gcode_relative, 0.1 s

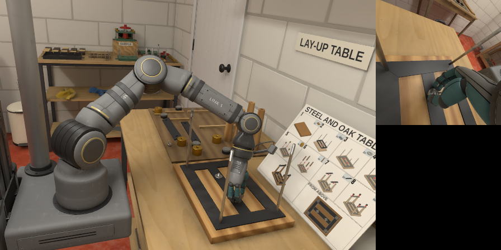R 496 -71 54, 27 10 -96, -76 -59 -27, 20, tips 14 23 104, 20 56 105, 5 56 105. Base. Camera 90 -668 571, 32 86 -40, 95 -31 9

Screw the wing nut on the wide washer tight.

G91 G1 X0.8 Y0.6 Z5.7 A0.0 B0.0 C12.6 S23.8
M100 (thumb) -0.9 -1.1 0.7
M100 (middle) 0.4 1.3 0.3
